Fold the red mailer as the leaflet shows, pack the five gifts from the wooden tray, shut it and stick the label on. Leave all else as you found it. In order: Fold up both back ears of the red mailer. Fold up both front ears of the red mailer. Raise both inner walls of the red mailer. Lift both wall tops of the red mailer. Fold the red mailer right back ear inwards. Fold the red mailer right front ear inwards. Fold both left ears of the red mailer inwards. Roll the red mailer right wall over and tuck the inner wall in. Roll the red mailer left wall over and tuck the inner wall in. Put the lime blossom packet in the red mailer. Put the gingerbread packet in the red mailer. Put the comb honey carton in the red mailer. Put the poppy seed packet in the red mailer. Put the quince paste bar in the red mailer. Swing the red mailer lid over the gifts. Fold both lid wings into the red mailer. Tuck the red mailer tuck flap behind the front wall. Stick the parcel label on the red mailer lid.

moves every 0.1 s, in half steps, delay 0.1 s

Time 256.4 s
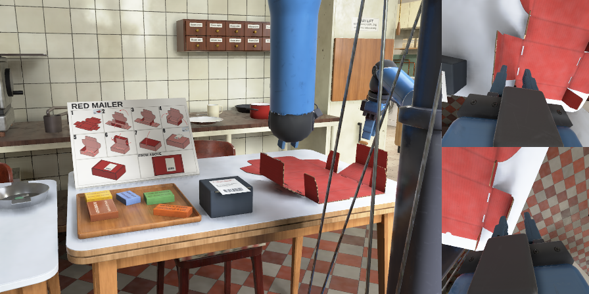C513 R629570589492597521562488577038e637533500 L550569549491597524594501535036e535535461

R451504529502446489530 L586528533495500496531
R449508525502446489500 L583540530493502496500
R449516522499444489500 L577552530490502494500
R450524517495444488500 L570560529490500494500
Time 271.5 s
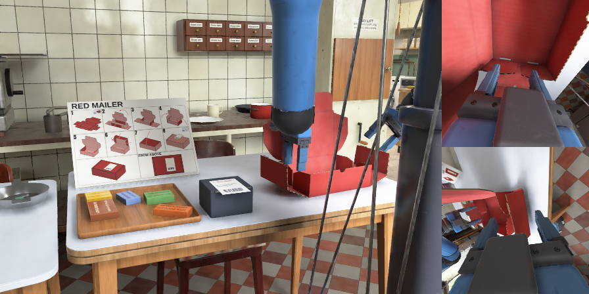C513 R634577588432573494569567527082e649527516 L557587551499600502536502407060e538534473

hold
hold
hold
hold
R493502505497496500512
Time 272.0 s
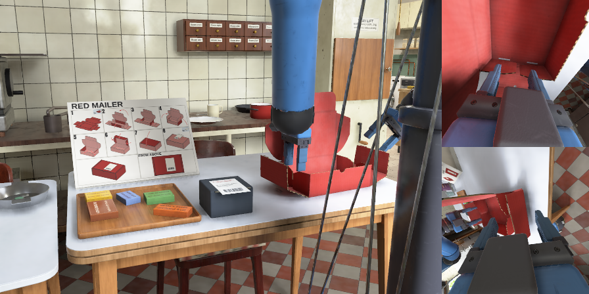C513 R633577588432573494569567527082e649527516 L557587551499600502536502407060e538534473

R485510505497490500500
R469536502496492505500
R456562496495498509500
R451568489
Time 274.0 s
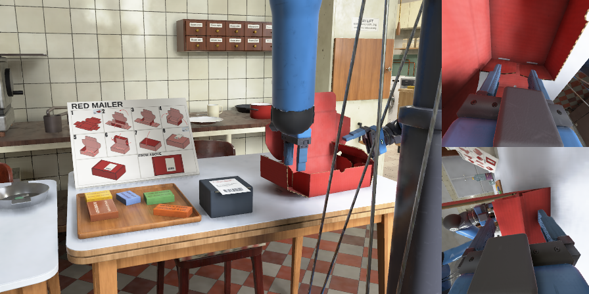C513 R608582579408534480531594514094e647524523 L557587551499600501536501407060e538534473

hold
R496502502498500499460
R499504502498500499460
R499504502500500500460
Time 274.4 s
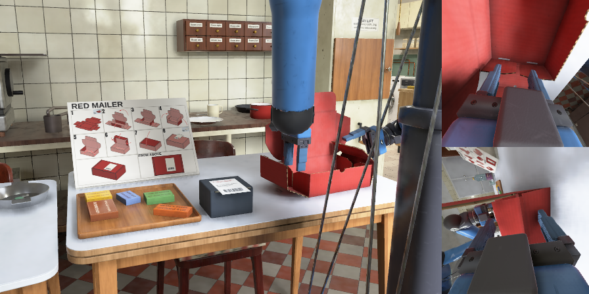C513 R608583579408534480532594514094e647524523 L557587551499600501536501407060e538534473

hold
R496502502
R496502502499500502461
hold
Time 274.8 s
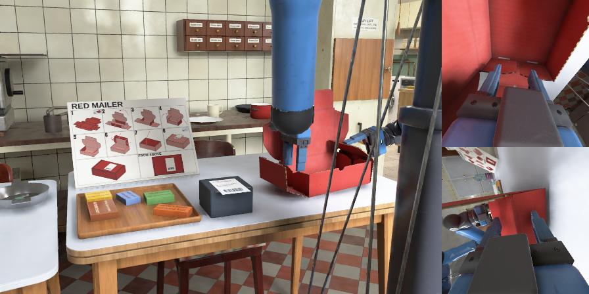C513 R608583579408534480531594514059e647524523 L556587551499600501537501407060e538534473

R499502504498500499500
hold
hold
hold
hold
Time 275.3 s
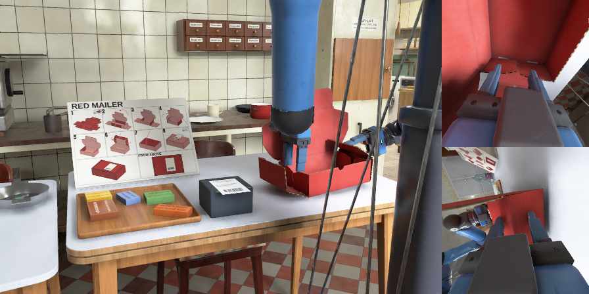C513 R608583579408534480532594514055e647524523 L556587550499600501537501407060e538534473

hold
hold
hold
R496504502505500488500
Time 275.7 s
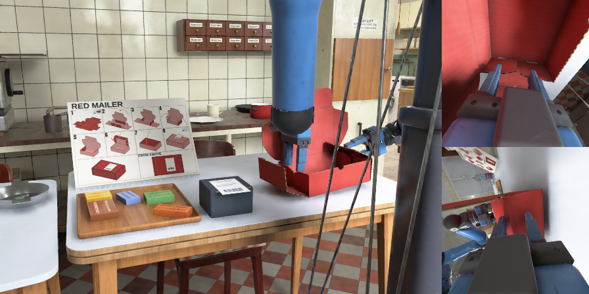C513 R608583579408534480532594514042e647524523 L556587551499600501537501407060e538534473

R494506500512502474500
R493508496518504465500
R491510498523506459500
R490512499527508454500
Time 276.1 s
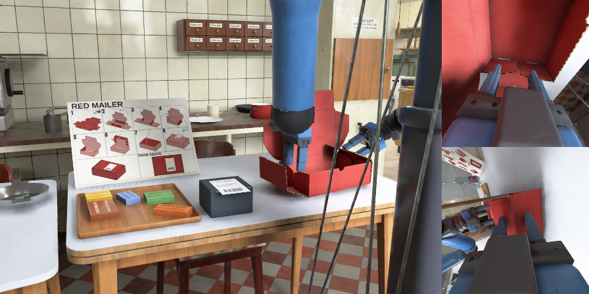C513 R607584579415551485548585521042e644529513 L557587551499600501536501407060e538534473

R490514502530510454500
R492516503533510457500
R492518503533508460500
R493522505533508462500
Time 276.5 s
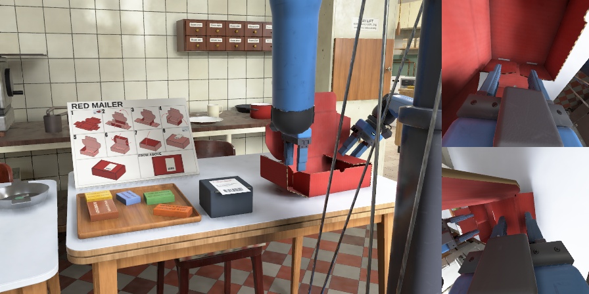C513 R606587578441581508578553534042e639534497 L557587551500600501536501407060e538533473

R495524506533508465500
R495526506533506468500
R495528506534504471500
R496528507531504474500
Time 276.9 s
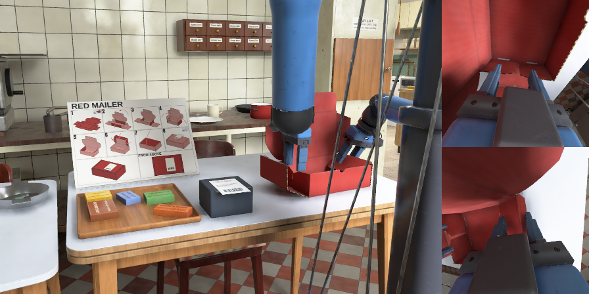C513 R605591579465588532589521539042e637536483 L557587551500600501536501407060e538533473

R498528506525502477500
R498524506519500485500
R497514503509500492500
hold
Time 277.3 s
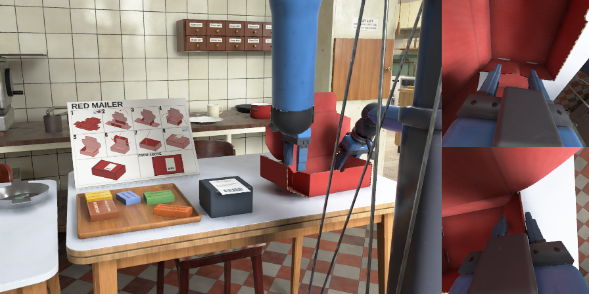C513 R604596580478585548591501540042e639536476 L557587551500600501536501407060e538534473

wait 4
R497504503
hold
hold
R509504508500500500468 L497518497
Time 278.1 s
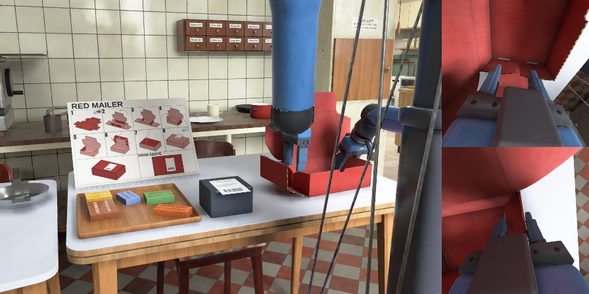C513 R604596580479585548592500540042e639536476 L557587551499600501536501407060e538534473

R516506512 L497510497
R515504510 L497504497
R510502506 L498498499
R507508504 L498498499
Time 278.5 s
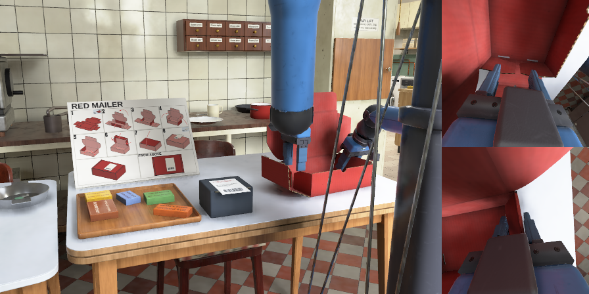C513 R607597581478585548591501540032e639536476 L556587551500600500536500407062e538534473

R503512500 L499498502
R501520498 L499498502
R500528497
R500534497 L500500503
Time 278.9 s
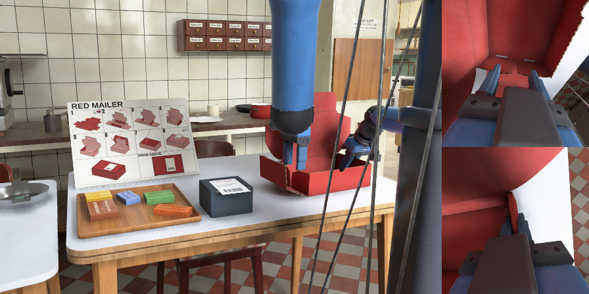C513 R607597582478584549592501540015e638536477 L556586550500600500536500407062e538533473

R501538496497500497494
R500536497 L502498504
R498528496 L500496503
hold
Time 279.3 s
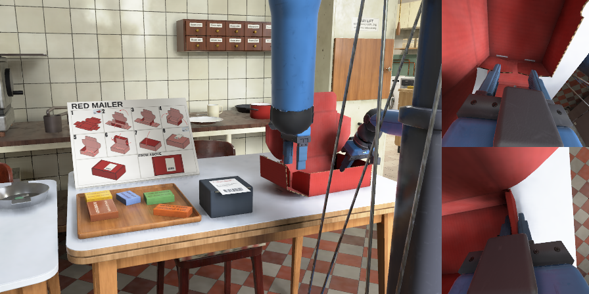C513 R608600582479585549592500540015e638536477 L557585550500600500536500407062e538533473

hold
hold
hold
hold
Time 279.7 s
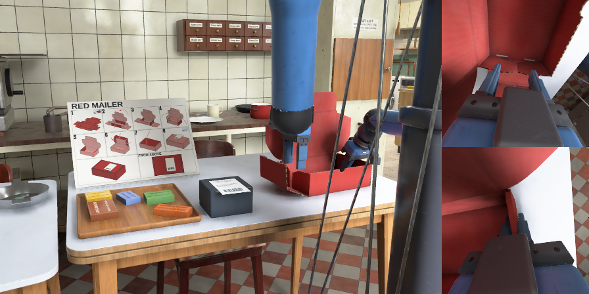C513 R608600582479585549592500540014e638536477 L556585550500600500536500407062e538534473

hold
hold
L499502504
hold
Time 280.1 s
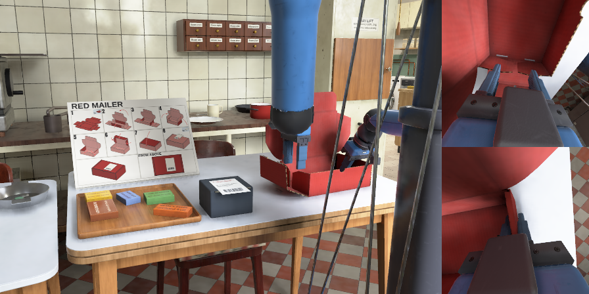C513 R608600582479585549592500540014e638536477 L556585550500600500536500407062e538534473

hold
hold
R500526497 L497480503500500500532
R501530498 L497458500503498500500
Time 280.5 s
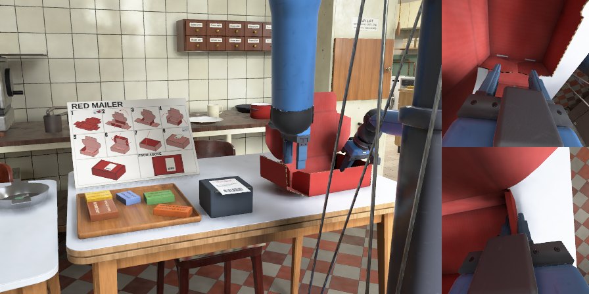C513 R608600582479585549592500540014e638536477 L556585550500600500536500407062e538533473

R501534498 L492446482519486503500
R501538498 L483444461531472504500
R501540498 L470460458528460493500
R501544498 L458480463518450479500
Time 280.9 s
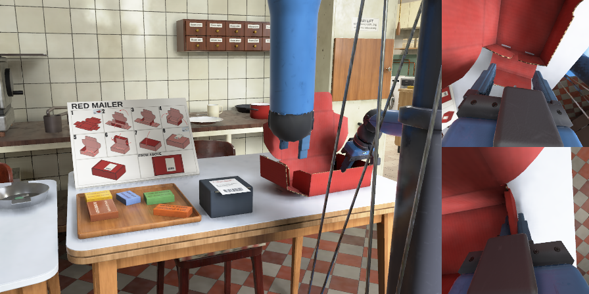C513 R608601582479585548592500540014e638536478 L553573544499599516550515415087e535535463

L456492472511448472500
L458498479506448468500
L464502487502448464500
L470502492499450465500
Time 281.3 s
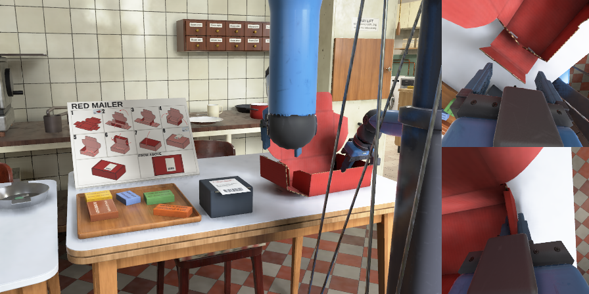C513 R608601582480586547592500540014e638536479 L543570537512596527582505443094e532535446

L474504499498452463500
L478508504493452462500
L481508513492454461500
L483510517490456460500
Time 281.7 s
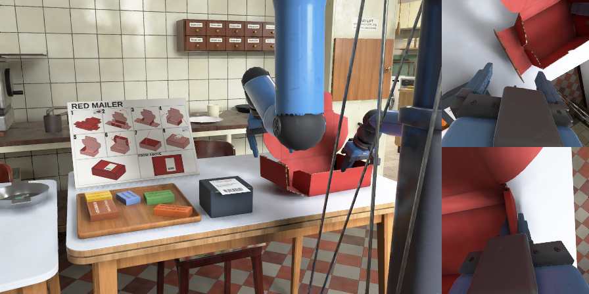C513 R608601582480586547592500540014e638536479 L537571535529590531595477477094e535535441

R500540500 L484512518489456458500
L487510521489456458500
L486512522490456460500
L483516525492458461500
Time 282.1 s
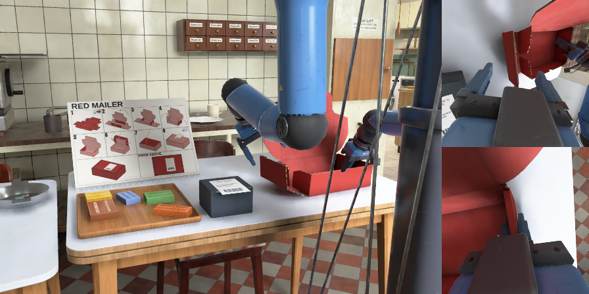C513 R608601582480586547592500540014e638536479 L534573538546581538584447512094e537535444

L485522526494470471500
L489526525495484485500
L495518517497492495500
L499506510498498499500
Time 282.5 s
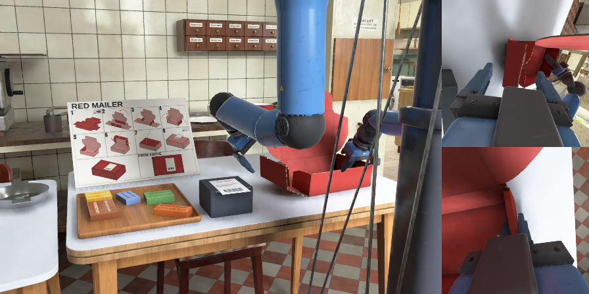C513 R608601582480586547592500540014e638536479 L531577543552573544568433529094e537535446

hold
hold
hold
hold
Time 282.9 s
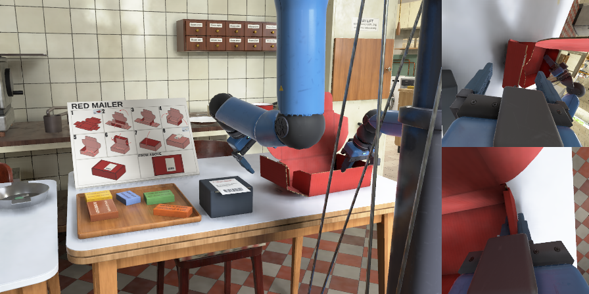C513 R608601582480586547592500540014e638536479 L530577543552573544568433530094e537535447

L503504508
hold
L502504510
hold
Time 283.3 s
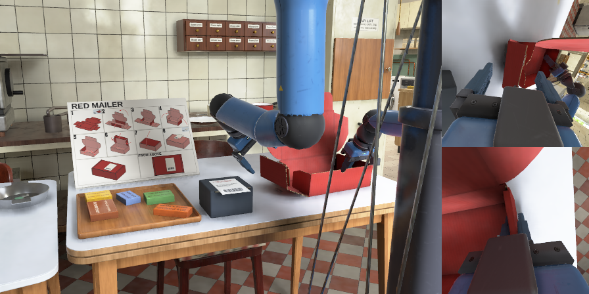C513 R608601582480586547592500540014e638536479 L531578543552573544568433530094e537535447

L502502507
hold
hold
hold
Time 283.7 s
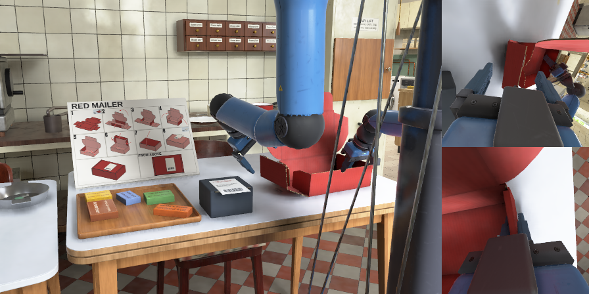C513 R608602582480586547592500540014e638536479 L531578543552573544568433530094e536535447

R502540501
hold
R500542500
R500544500
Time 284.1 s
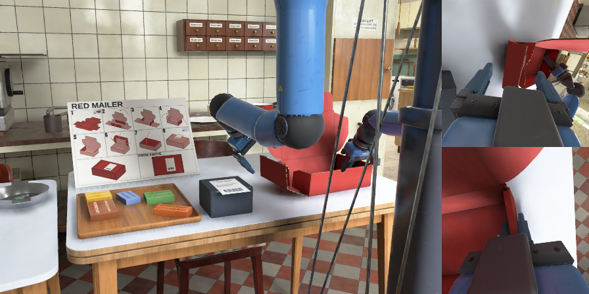C513 R608602582480586547592499540014e638536479 L531578543552573544568433529094e536535447

hold
R502546501
hold
hold
hold
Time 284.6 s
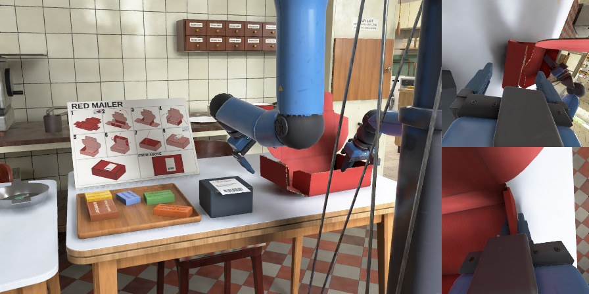C513 R608602582480586547592500540014e638536479 L531578543552573544568433529094e536535447

hold
hold
R500544500
hold
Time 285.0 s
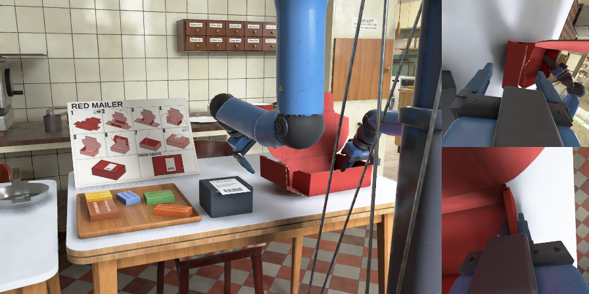C513 R608602582480587546592500540014e638536479 L531578543552573544568433529094e536535447

R502540501
R500526500 L502502513
R499510502 L504508520498500499500
R499508502 L519534527502502494500
L535558530505500491500
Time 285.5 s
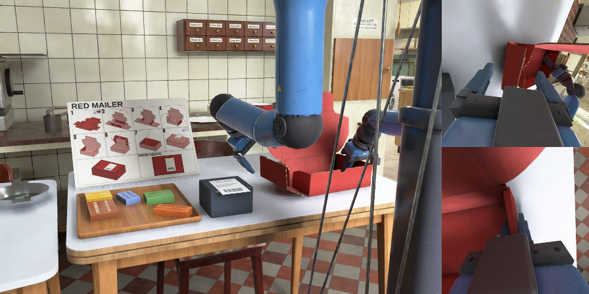C513 R608602581480587545592500540014e638536479 L531578545553573544568433530094e536536448

R499508502 L541564526502500494500
L545556521
L542538519
L535518518
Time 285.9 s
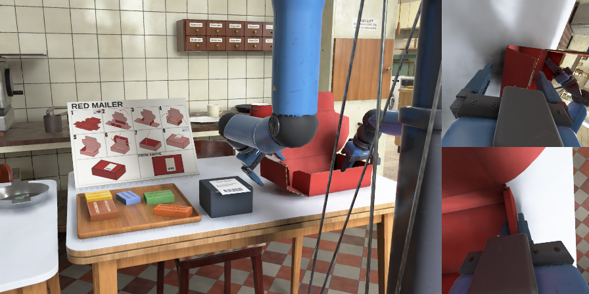C513 R608602582480587546592500540014e638536478 L539590550556570544565429528094e534536451

L526494512501498498500
L519474509502500494500
L519464509504500490500
L523460513508500485500
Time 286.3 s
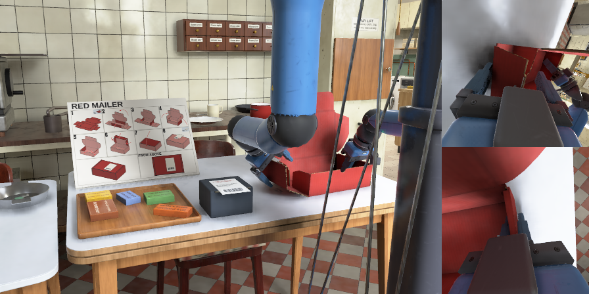C513 R608602582480587546592500540014e638536479 L546590553557568545564428527094e534536451

L525464511509500481500
L523468513510500477500
L525472514511500475500
L525482511512500474500
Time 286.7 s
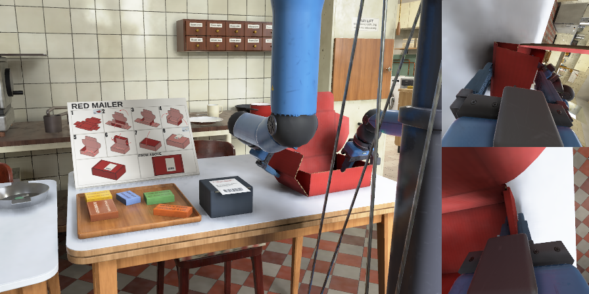C513 R608602582480587546592500540014e638536479 L551582556566557549553418523094e534536451

L516506506512500471500
L505524504512500471500
L499520502509500481500
hold
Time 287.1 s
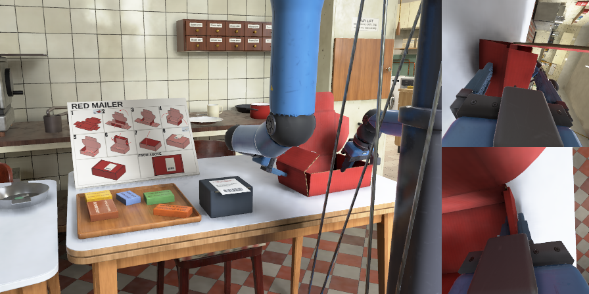C513 R608602582480587546592500540014e638536479 L554582557576537553534407515094e533536453

hold
hold
L503502503500500500460
L502502501500500500460
L502502501500500500460
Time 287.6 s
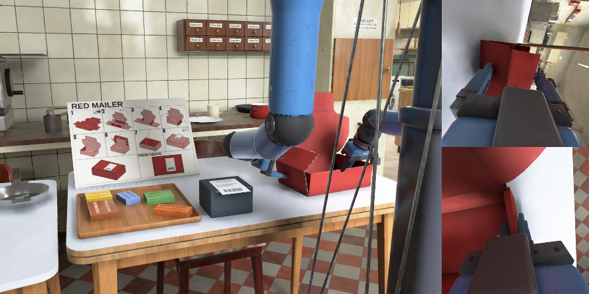C513 R608602582480587546592500540014e638536479 L554583557577534554532406513094e533536454

hold
L503500503500500500460
L503498503500500500473
hold
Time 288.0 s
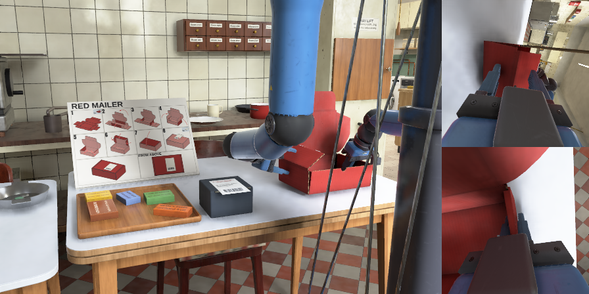C513 R608602582479587545592501540014e638536479 L554583557577534554532406513055e533536454

hold
L503502500495498509500
L507506501489498528500
L510508501484496542500
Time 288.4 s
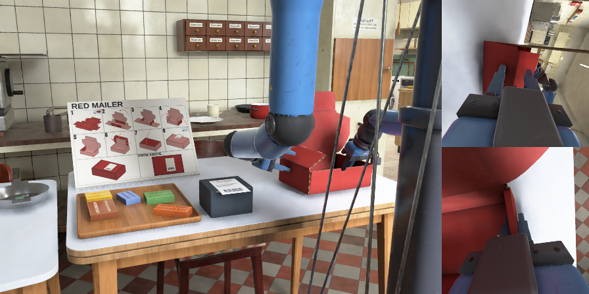C513 R608602582479587545592501540014e638536478 L554583557576537554535408515043e533536453

L510508504482494548500
L509510505482492551500
L508512507485492553500
L506516508488492553500
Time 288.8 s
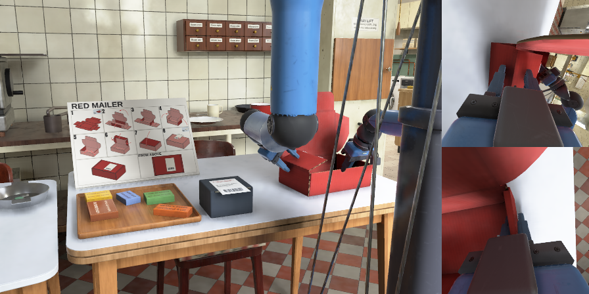C513 R608602582480587546592500540014e638536478 L556585557554568550564428528043e534536449

L505518507492490552500
L502520507495492551500
L500524506496494550500
L499526507497494546500
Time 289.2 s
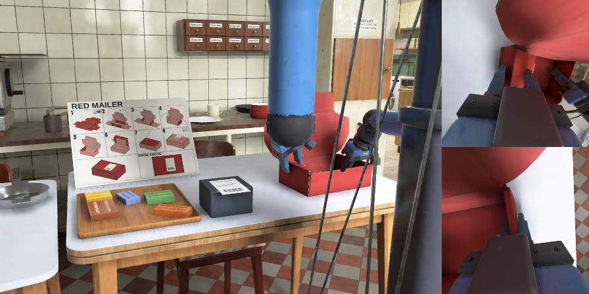C513 R608602582480587546592500540014e638536478 L556588558519586548585461536043e533536452

L499526507500494543497
L500526506501496538500
L500526506501500533490
L499520504500500524490
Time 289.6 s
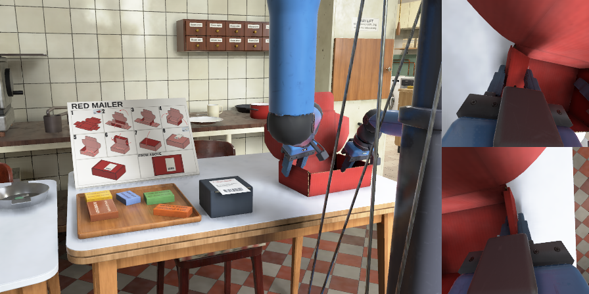C513 R608601582480586546592500540014e638536478 L556593559491587548591487540043e534536457

L503510503499500510505
hold
L503506503
hold
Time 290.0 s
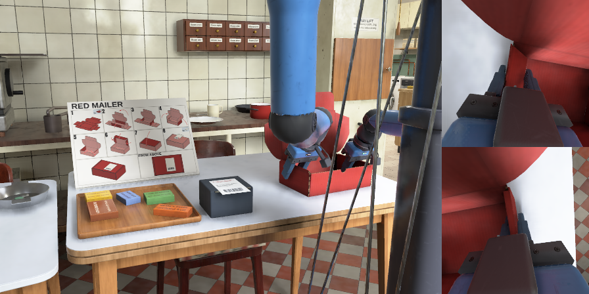C513 R608601582480586546592500540014e638536478 L556596560479585548592501540042e536536460

hold
hold
hold
L499502502500500500500
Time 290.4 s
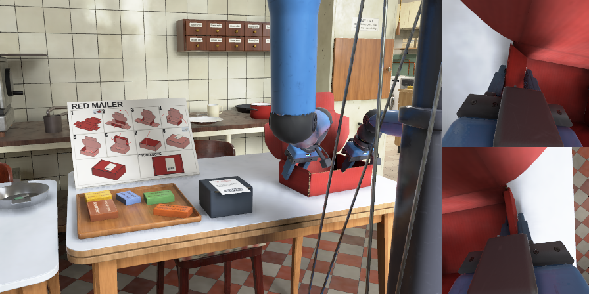C513 R608601582480586546592500540014e638536478 L556596560479585548592500540042e536536459

L498500499
L498500496
hold
hold
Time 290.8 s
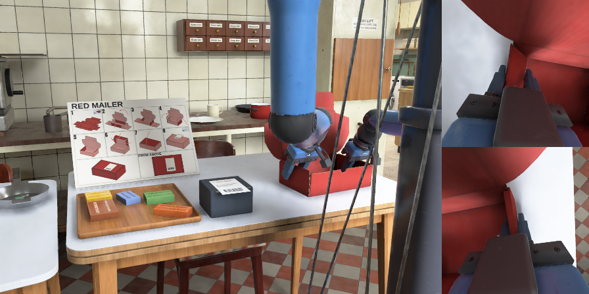C513 R608601582480586546592500540014e638536478 L556596559479585549592500540042e535536459

hold
L490502496500500500467
L480502493
L483502493
L487504494
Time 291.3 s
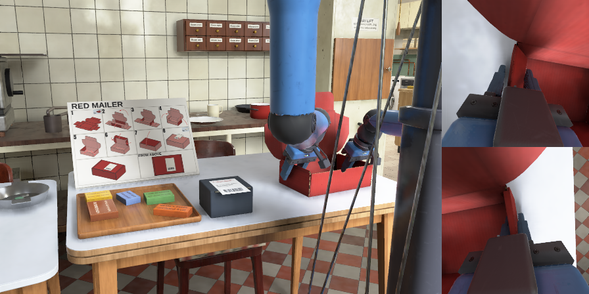C513 R608601582479586546591500540014e638536478 L555596558480585549592499539043e534536457

L488510495
L491514498
L496518499
L497520500
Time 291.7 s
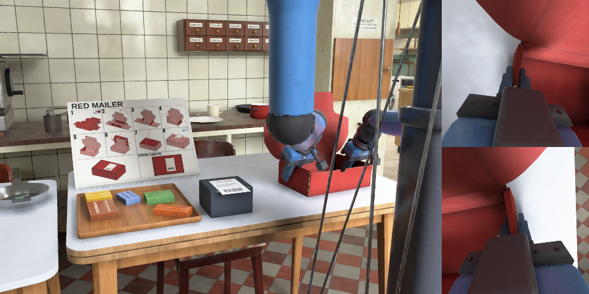C513 R608601581479586546591500541014e638536478 L553597558480585549592498539016e534536456

L497528500
L496534499
L497534500496500502504
L499528502
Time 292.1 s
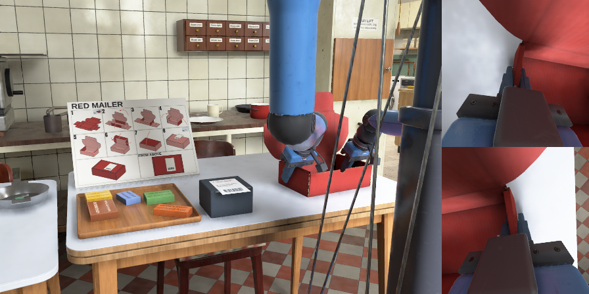C513 R608601581480586546591500540014e638536479 L553599558479585549592499540014e534536457

hold
hold
L499522502
hold
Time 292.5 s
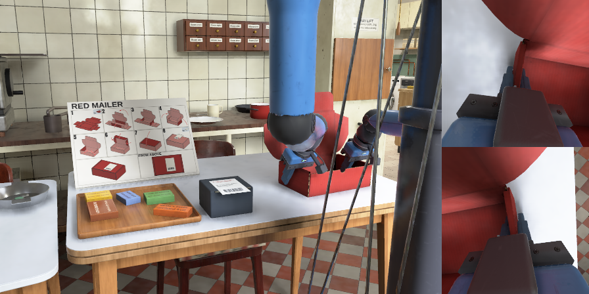C513 R608601581480586546591500540014e638536479 L553600557479585548592500540013e534536457

hold
hold
L497524500
L497526500
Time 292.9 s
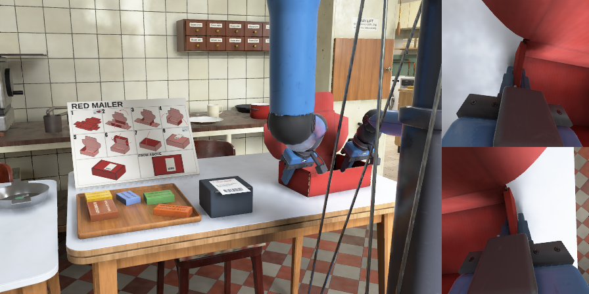C513 R608601581480586546591500540014e638536478 L553600557479585548592500540013e534536457

L497532500
L497536500
L497538500
L496540502
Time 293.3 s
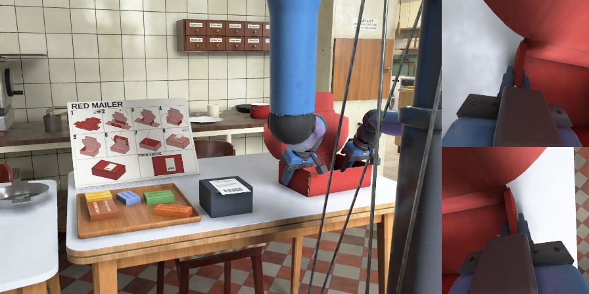C513 R608601581480586546592500540014e638536479 L553601557479586547592500540014e535536458

L496538502
hold
hold
hold
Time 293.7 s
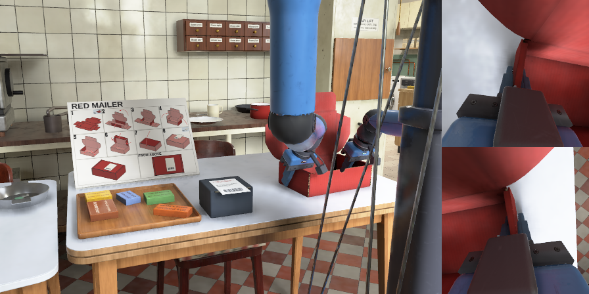C513 R608601581480586546592500540014e638536479 L553601557480586546592500540014e535536458

R500510503506500502522 L495522503507500504540
R497510503 L496508505507500504540
R497506503 L497502503507500504540
R500500503 L497498503507500504540
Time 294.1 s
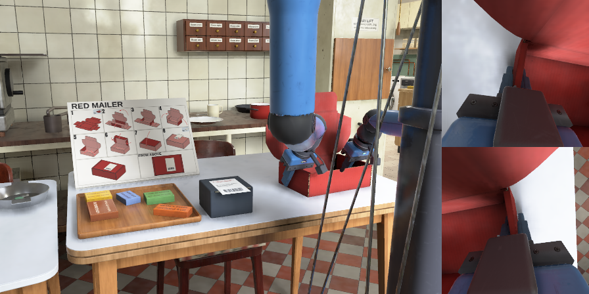C513 R608601581480586546592500540014e638536478 L553601557480587546592500540022e535536458

R500498503 L497498503506500502540
R499496502 L499490502504500501526
R500484497 L503462497
R501472496 L504430490502500501500
